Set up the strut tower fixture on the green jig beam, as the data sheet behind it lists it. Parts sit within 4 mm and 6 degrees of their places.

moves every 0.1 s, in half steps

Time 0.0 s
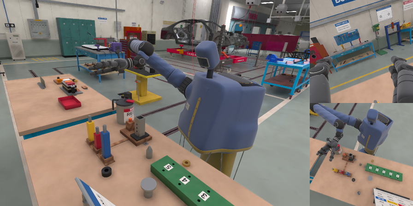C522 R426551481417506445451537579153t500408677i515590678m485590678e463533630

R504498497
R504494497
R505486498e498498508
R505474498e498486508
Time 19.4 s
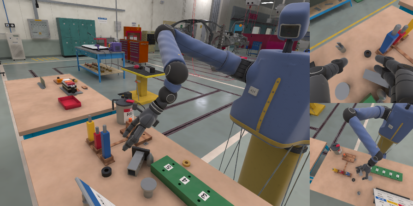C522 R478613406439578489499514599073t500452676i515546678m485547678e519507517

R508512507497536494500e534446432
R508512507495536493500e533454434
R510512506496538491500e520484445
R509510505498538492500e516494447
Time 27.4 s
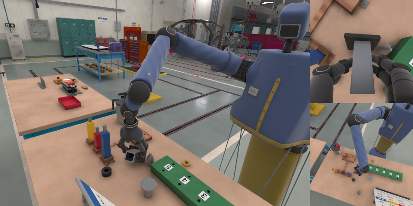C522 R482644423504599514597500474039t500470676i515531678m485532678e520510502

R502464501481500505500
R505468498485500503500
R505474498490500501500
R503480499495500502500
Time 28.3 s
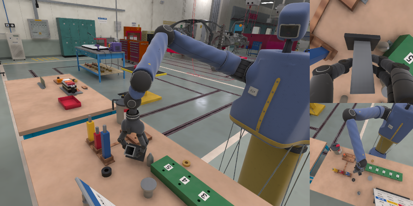C522 R482638423500600501597500474039t500470676i515531678m485532678e518508518

R501476503490500501500
R500466504484500505500
R502460505479500504500
R500454504474500506500
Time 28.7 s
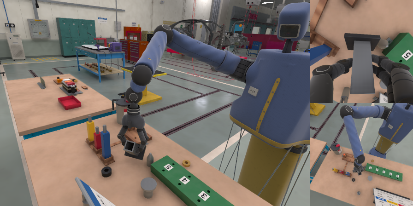C522 R481633424498599488597499474039t500470676i515531678m485532678e517507531

R501448503469500506500
R503446504467500506500e502516611
R506446501464500507500e505522613
R513450498464500507500e506532611
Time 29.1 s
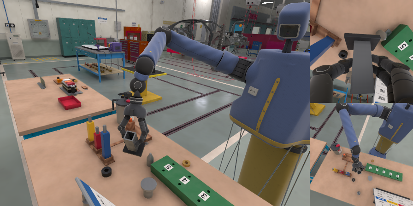C522 R481622424492593464597498474039t500470676i515531678m485532678e518510556

R519454495464500507500e508540603
R528460491462498506500e509548597
R535464487465494505500e509550586
R537468484476482502500e506536554
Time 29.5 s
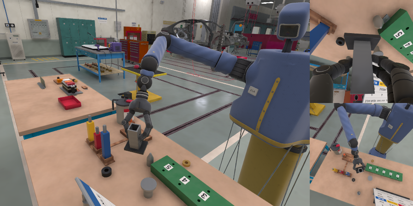C522 R485614422488579440597497476039t500470676i515531678m485532678e520518576

R538476482488470498500e502520522
R542482478493464496500e497516505
R547484474493462496500e494512494
R557490472492462498500e493510484
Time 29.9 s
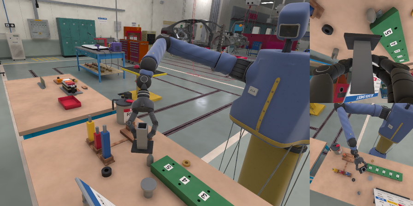C522 R494611417505575434600494501039t500470676i515531678m485532678e520521577

R565492470492462498500e491510479
R571496469493464496500e489512471
R570498466493464496500e487510465
R572500465495462497500e486508455
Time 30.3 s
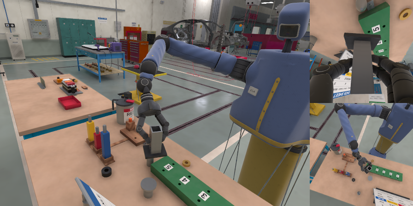C522 R509612410525571434595493529039t500470676i515531678m485532678e518522571

R571500464494464499500e487508454
R565500466492464498500e487508449
R557500472493464496500e487508449
R545500477493464496500e489504446
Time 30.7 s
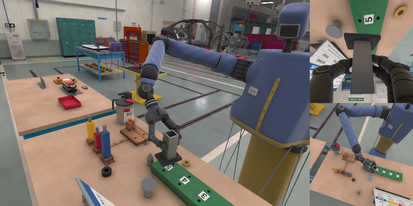C522 R522613404542568440585494552039t500470676i515531678m485532678e515522560

R542502478495466497500
R549506475497478498500
R556512474498490499500
R551516478
